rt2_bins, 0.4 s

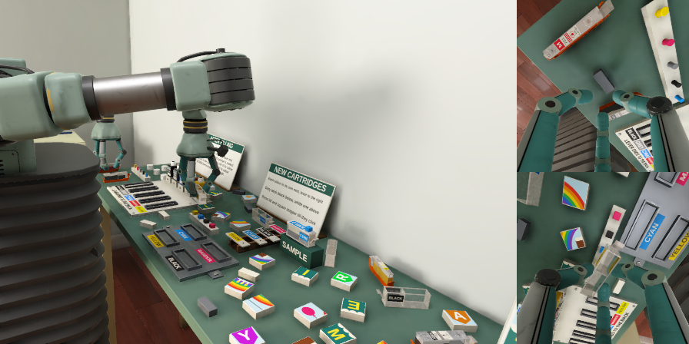R 454 -79 91, 2 -1 -100, -99 16 -2, 25, tips 0 -22 146, 17 11 145, -16 11 145. L 348 414 49, 0 -9 -100, 100 0 0, 32, tips 0 24 146, 21 -12 146, -21 -12 146. Base. Camera 64 -918 390, 55 79 -26, 83 -56 5

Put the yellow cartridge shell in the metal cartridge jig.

0 71 90 122 127 126 149 237 128 128 128 128 128 128 128 128 128 128 128 128 128 128 128 196 128 128 128 128 128 128 128 128 128 128 128 128
